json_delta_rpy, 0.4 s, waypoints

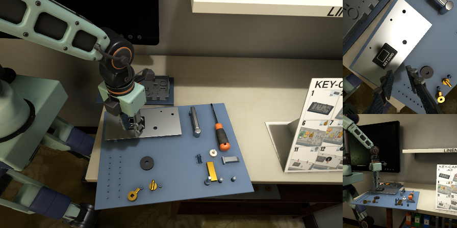R 349 77 92, 1 1 -100, 93 -37 1, 35. Base. Camera 506 -229 613, -7 59 -81, 99 16 3

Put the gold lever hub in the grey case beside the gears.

{"arm": {"position": {"x": 38.0, "y": -153.0, "z": 1.9}, "rotation": {"roll": -0.9, "pitch": 0.2, "yaw": -6.8}}}
